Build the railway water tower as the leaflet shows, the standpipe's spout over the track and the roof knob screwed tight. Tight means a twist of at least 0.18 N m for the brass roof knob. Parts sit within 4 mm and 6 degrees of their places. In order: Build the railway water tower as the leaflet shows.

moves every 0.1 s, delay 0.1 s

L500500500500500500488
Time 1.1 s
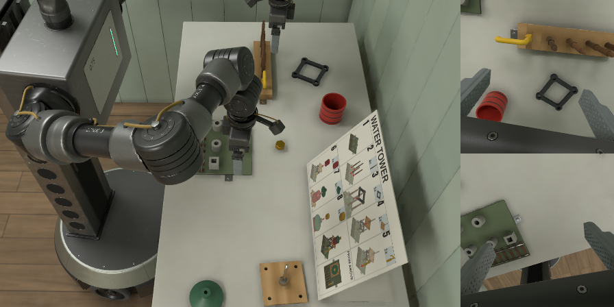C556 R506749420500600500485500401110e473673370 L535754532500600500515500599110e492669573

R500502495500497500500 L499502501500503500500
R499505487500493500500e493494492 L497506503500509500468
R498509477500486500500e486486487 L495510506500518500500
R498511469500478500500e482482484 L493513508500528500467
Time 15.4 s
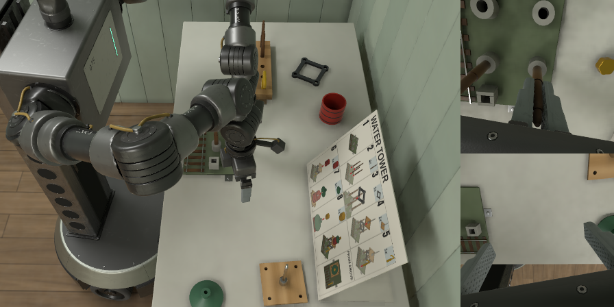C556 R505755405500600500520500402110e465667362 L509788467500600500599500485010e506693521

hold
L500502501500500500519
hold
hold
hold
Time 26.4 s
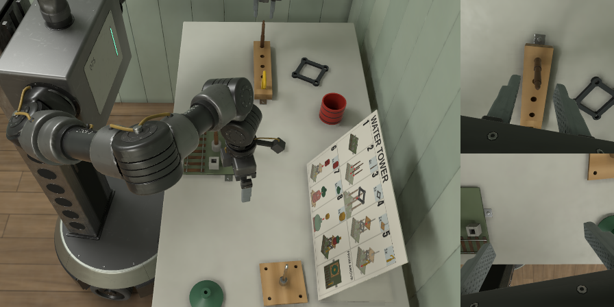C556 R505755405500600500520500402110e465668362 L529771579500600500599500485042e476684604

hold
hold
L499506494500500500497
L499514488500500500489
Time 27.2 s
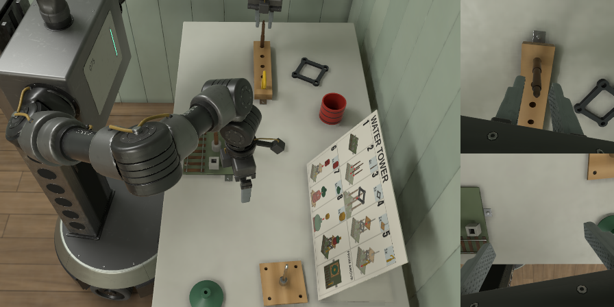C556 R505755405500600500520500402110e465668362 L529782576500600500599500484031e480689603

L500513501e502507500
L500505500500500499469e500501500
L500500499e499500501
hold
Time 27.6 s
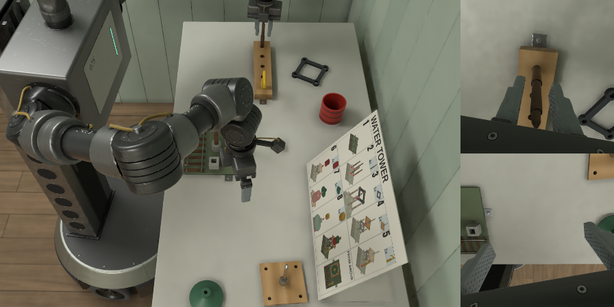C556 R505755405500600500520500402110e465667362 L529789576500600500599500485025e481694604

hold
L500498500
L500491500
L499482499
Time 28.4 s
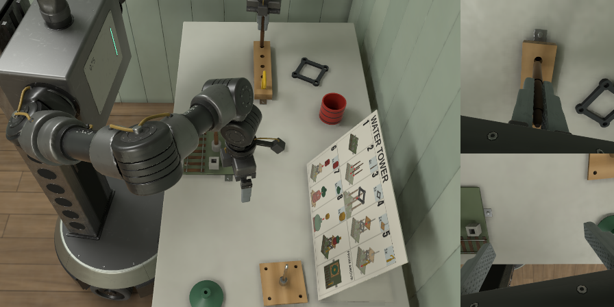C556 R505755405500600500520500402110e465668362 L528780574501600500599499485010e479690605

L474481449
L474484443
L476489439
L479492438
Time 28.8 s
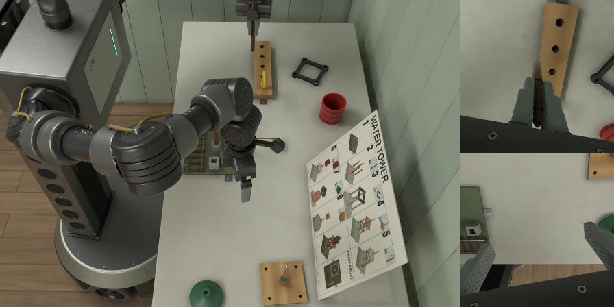C556 R505755405500600500520500402110e465668362 L518771555501600500599499485010e481683600

L483496437e527487458
L486499436e528488452
L488502434e529493445
L491505435e527498444
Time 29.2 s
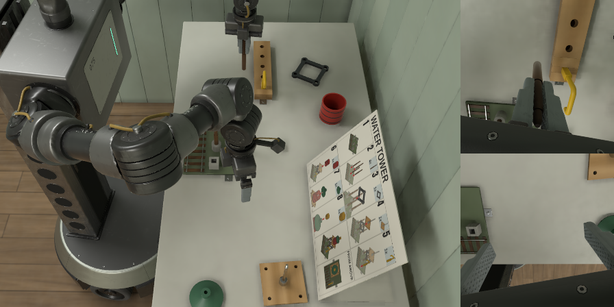C556 R505755405500600500520500402110e465667362 L510769530501600501599499485010e491678583

L495508435e525502440
L499511436e522506439
L502515442e517510443
L504517448
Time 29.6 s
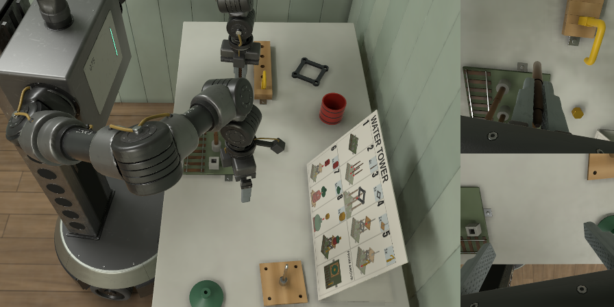C556 R505755405500600500520500402110e465667362 L508772504500600501599500485010e501679559

L504516463
L503513479
L501508492
L500503498
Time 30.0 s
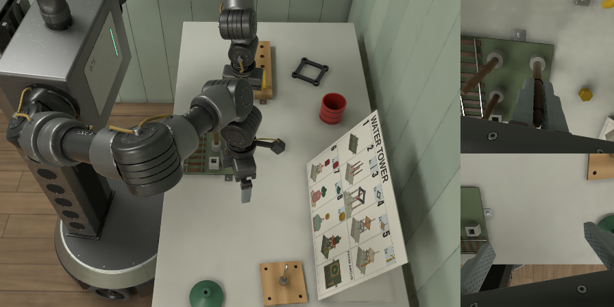C556 R505755405500600500520500402110e465668362 L509779487500600500599500485010e505684543

hold
hold
L501504500
L501510500
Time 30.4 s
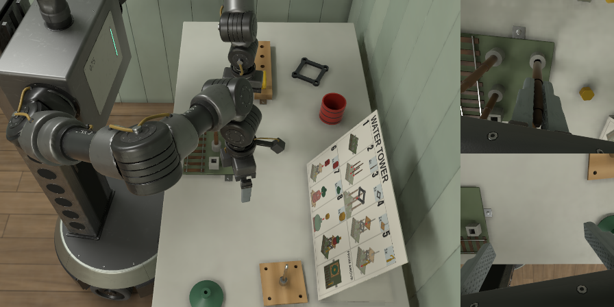C556 R505755405500600500520500402110e465668362 L509779487500600500599500485010e505684542

L501515500
L500518500
L500518500
L500514500
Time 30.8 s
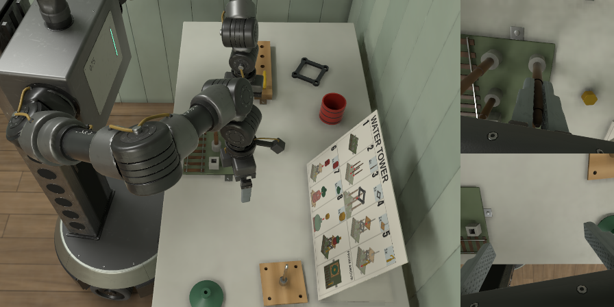C556 R505755405500600500520500402110e465668362 L509785487500600500599500485010e507688541

L500508500
hold
hold
L500501500500500500519
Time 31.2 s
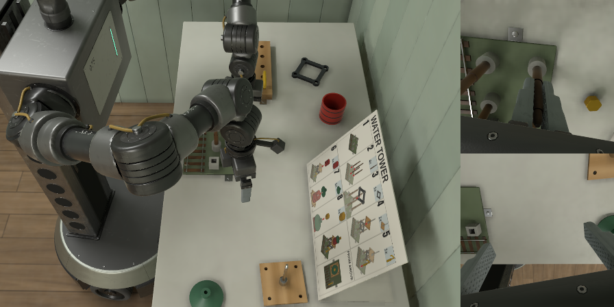C556 R505755405500600500520500402110e465668362 L509788487500600500599500485010e507691541

hold
hold
hold
hold
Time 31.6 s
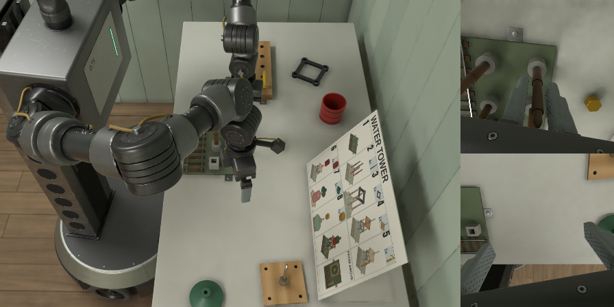C556 R505755405500600500520500402110e465668362 L509789487500600500599500485029e507691541

hold
L500495500
L500488500
L500475500e495479501
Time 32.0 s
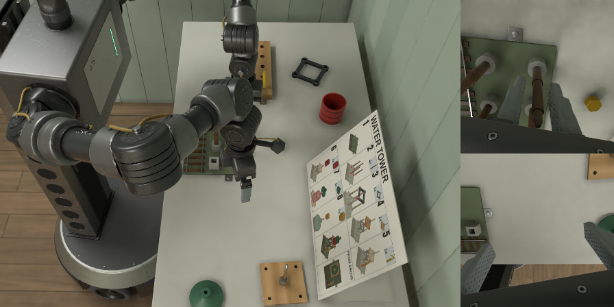C556 R505755405500600500520500402110e465668362 L509788487500600500599500485029e507691541

L500462500
L501458502500503500500
L503464505500509501500
L509476512500518501500
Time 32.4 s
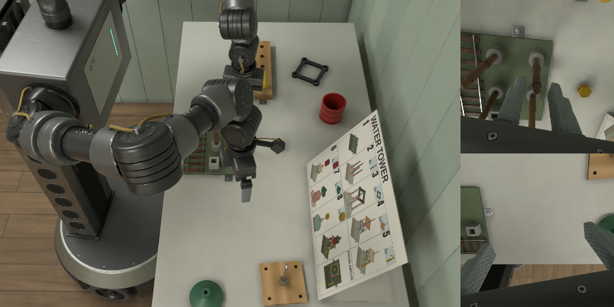C556 R505755405500600500520500402110e465668362 L509775487501600500599499483029e504681543

L515489519500528500500
L517499524500533500500
L518502525500534500500e496496517
L515503522500528500500e496496514
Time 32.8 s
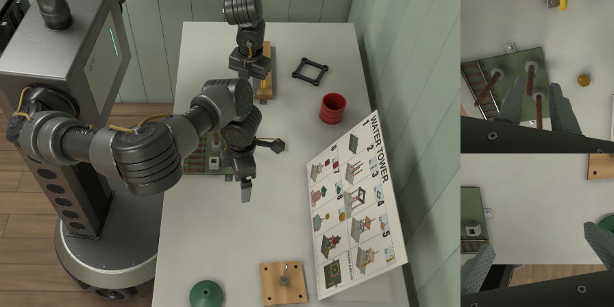C556 R505755405500600500520500402110e465668362 L514769493500600500587500450029e502676549

L512502518500520500500
L508501512500512500500
L504500505
hold
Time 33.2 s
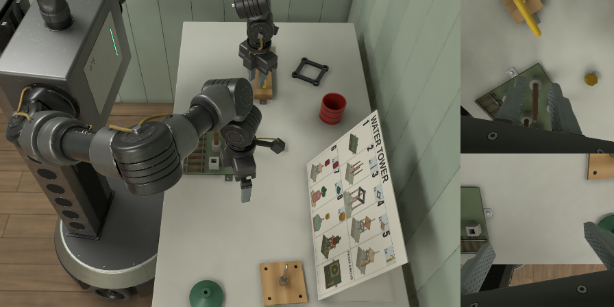C556 R505755405500600500520500402110e465668362 L520770501499600500567500426029e501675554

hold
L500500500 B501500500
B510500500
B525500500
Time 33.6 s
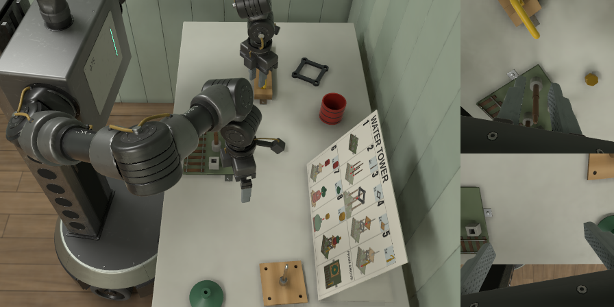C556 R505755405500600500520500402110e465668362 L520770501500600500567500426029e501675554

B538500500
B543500500
B537500500
B523500500
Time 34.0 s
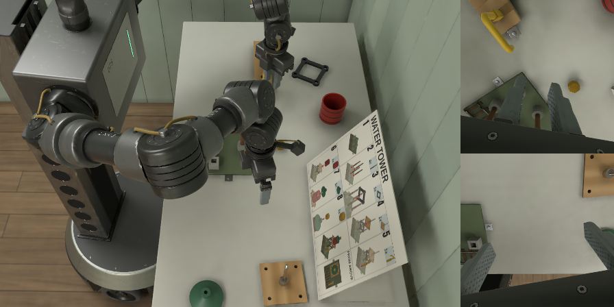C556 R519755403500600500520500402110e479668360 L534770499500600500567500426029e515675552

hold
hold
hold
L497498500500500499500
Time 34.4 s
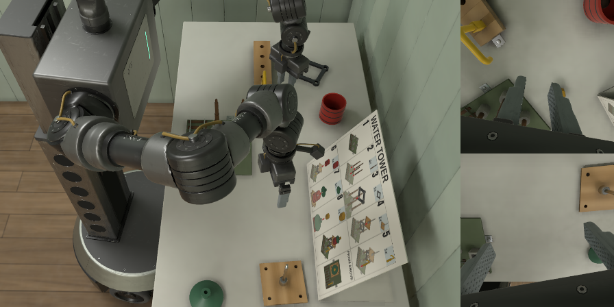C556 R526755402499600500520500402110e484667358 L540770498499600500567501426029e520675552

hold
hold
hold
hold
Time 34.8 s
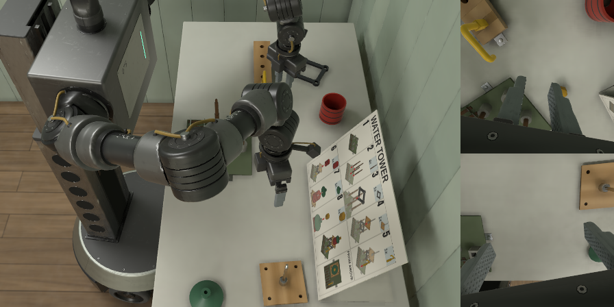C556 R525755402499600500520500402110e484668359 L540770498500600500567500426029e520675551

hold
hold
L506505507500499500508
L510509516500498500530
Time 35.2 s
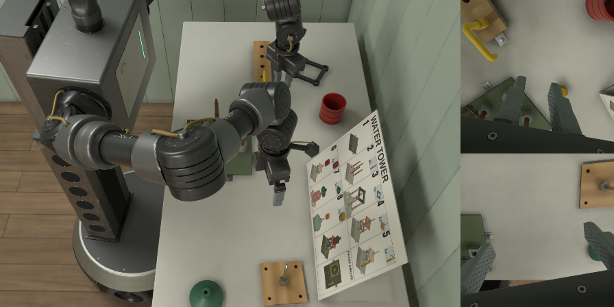C556 R524754402500600500520500402110e484668359 L539769498500600500567500426029e520675551

L516512529500497500500
L522514540500495500540
L528518549500492500533
L530522552500491500540e496516528
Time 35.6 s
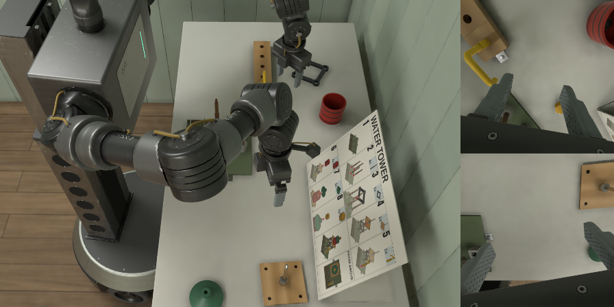C556 R524755402500600500520500402110e484668359 L546774508500600500570500429066e520679559

L530527550500490500526e498525526
L528533547500490500515e500532522
L526538545500490500500
L524541543501490499500
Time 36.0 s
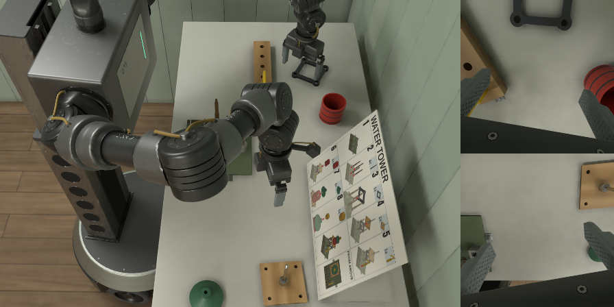C556 R525755402500600500520500402110e484668359 L558785529499600499579500439110e520689569

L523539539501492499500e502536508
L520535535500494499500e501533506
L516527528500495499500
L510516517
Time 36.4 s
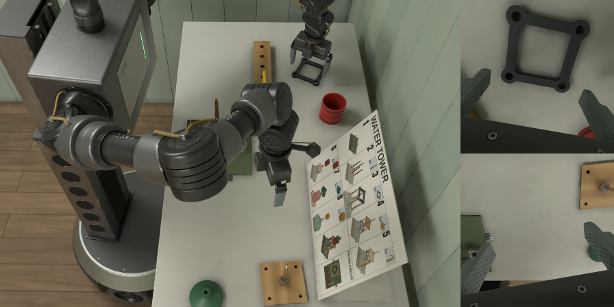C556 R525755402500600500520500402110e484668359 L568801545499600500586501449110e520703573

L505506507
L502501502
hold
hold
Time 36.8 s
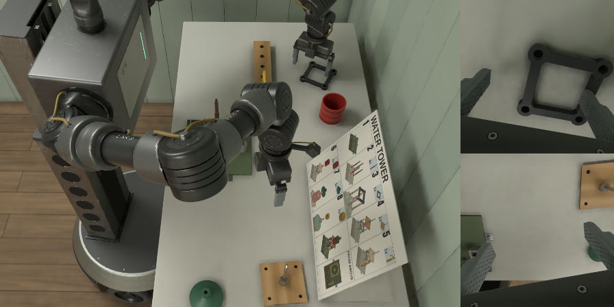C556 R524755402500600500520500402110e484668359 L570805550500600500587500451110e521706572

hold
L508500493
L516499488
L519499485500499500500
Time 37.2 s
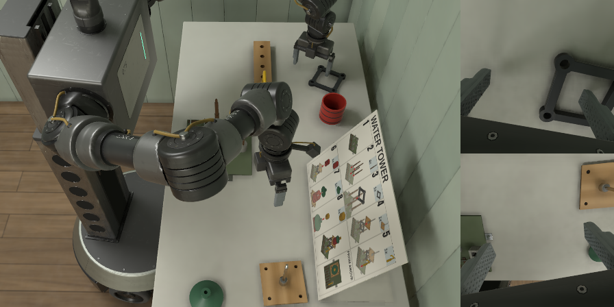C556 R524755402500600500520500402110e484668359 L571805550500600500587500451110e521707571

L517500487
L511500492
hold
L500500500
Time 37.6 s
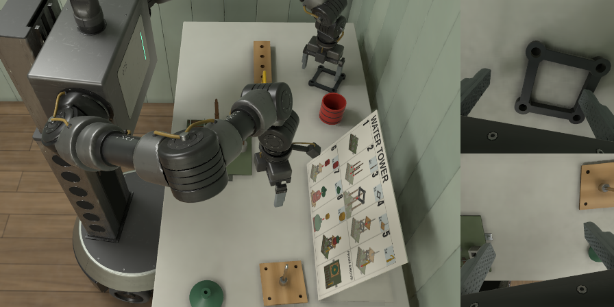C556 R525755402500600500520500402110e484668359 L578805544500600500587500451110e525709562

hold
hold
L506499496
L512499492
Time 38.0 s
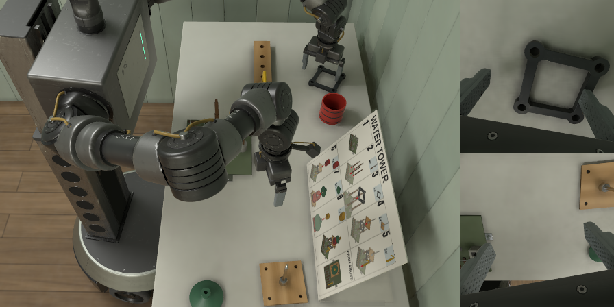C556 R525755402500600500520500402110e484668359 L578805544500600500587500451110e525709561

L514500490500501500500
L512500490
L508500494
hold
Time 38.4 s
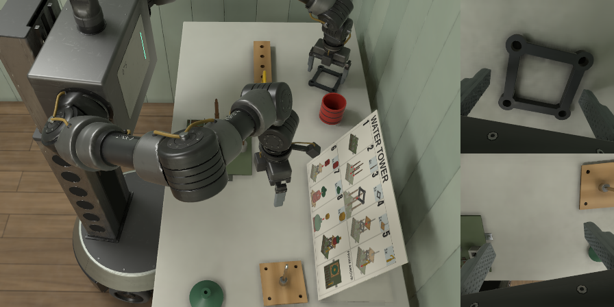C556 R525755402500600500520500402110e484668359 L583805541500600500587500451110e527711553

hold
hold
hold
L500507500
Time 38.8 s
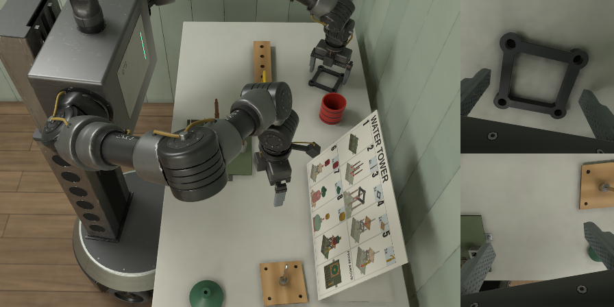C556 R524755402500600500520500402110e484668359 L584805540500600500587500451110e527712552

L499514501
L499513501
L500505500500500500460
L500501500500500500460
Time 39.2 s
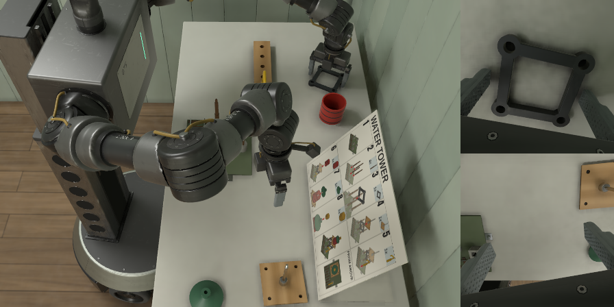C556 R525755402500600500520500402110e484668359 L584809540500600500587500451110e527714551

L500500500500500500460
L500500500500500500460
L500500500500500500460
L500500500500500500490
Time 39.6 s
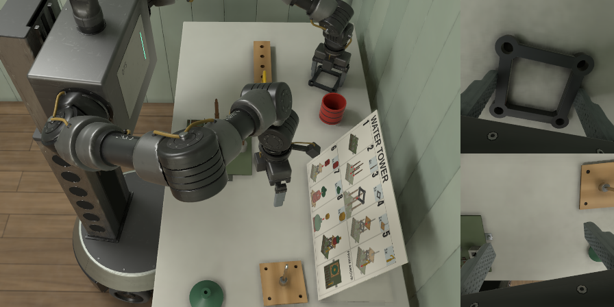C556 R524755402500600500520500402110e484668359 L584809540500600500587500451092e527715551

L500500500500500500490
L499500499500500500490
hold
L500501500
hold
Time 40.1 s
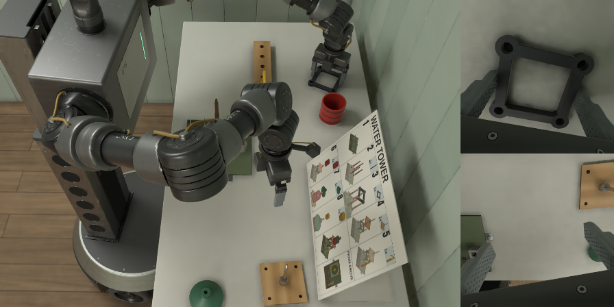C556 R524755402500600500520500402110e484668359 L584809540500600500587500451092e527715551

hold
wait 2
L499491500500501500500
L497480498500502500500
L491464493500505500500
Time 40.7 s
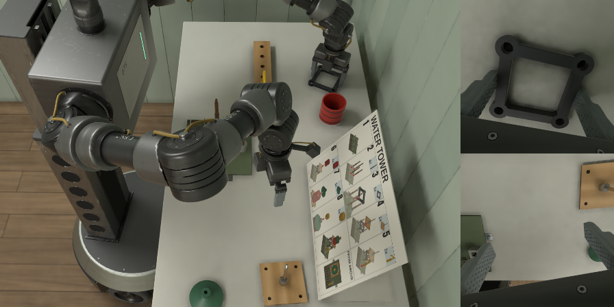C556 R525755402500600500520500402110e484668359 L584808540500600500587500450092e527714551

L482453487500508500500
L473448479500512500500
L465451474500514501500
L460457469500516501500
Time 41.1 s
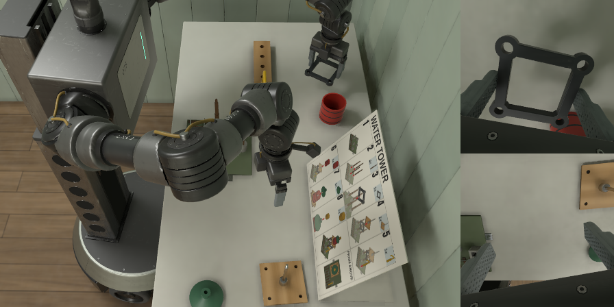C556 R525755402500600500520500402110e484668359 L577791535501600500581499441092e524700560

L457461467500518501500
L454466465500519501500e491468504
L451469463500519501500e492469499
L450473462500520501500e494473494
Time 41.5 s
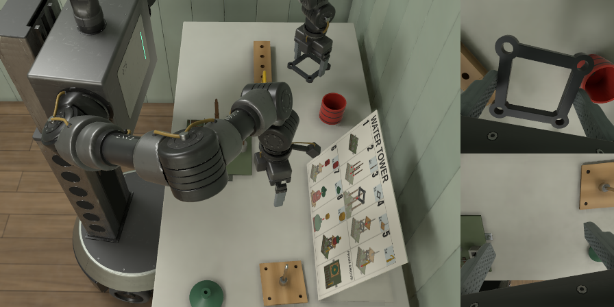C556 R525755402500600500520500402110e484668359 L560775522501600500564500423092e520686565

L449477462500520501500
L448480460500521501500
L448484460500520502500
L447488459500519502500
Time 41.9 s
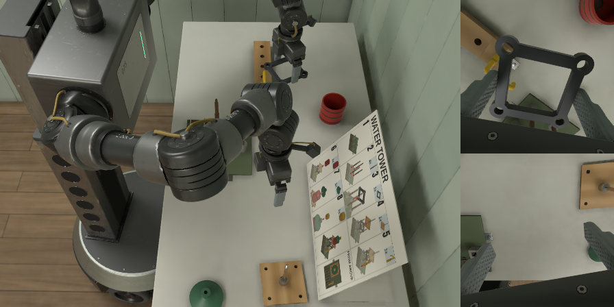C556 R525755402500600500520500402110e484668359 L539765507501600501540500408092e518676561

L446492459500518501500e503488468
L446497458499517501500e502487461
L447502459499516501500e503492456
L450509462500514501500
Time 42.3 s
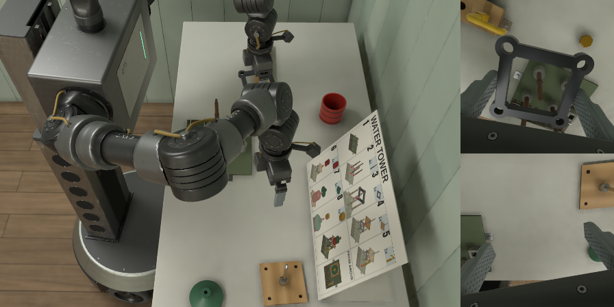C556 R525755402500600500520500402110e484668359 L518762491501600500515500401092e519671548

L455516467500511501500
L470519477500507501500
L484517488500504501500
L494510496
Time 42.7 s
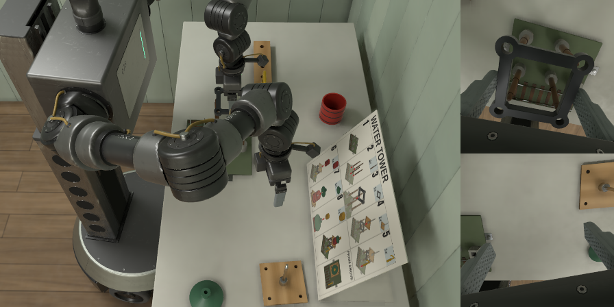C556 R524755402500600500520500402110e484668359 L500767478500600501499501400092e521673530

L498504500499501500500
hold
L500500500
hold
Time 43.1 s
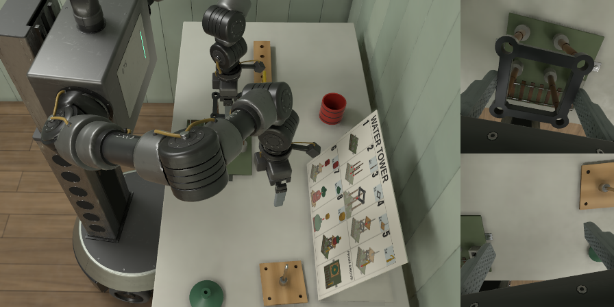C556 R525755402500600500520500402110e484668359 L499770477500600500497500400092e522675528

hold
L501507500
L501514500
L501516500
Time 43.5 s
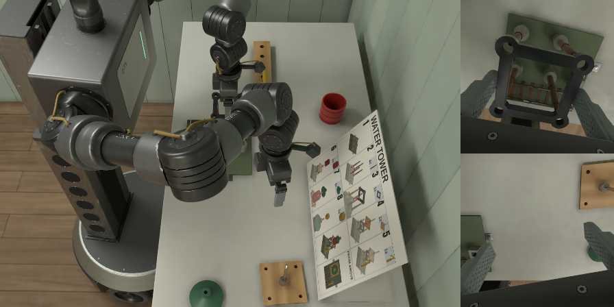C556 R524755402500600500520500402110e484668359 L499771477500600500497500400092e522676528

L500514500
L500516500
L499521500
L500526500
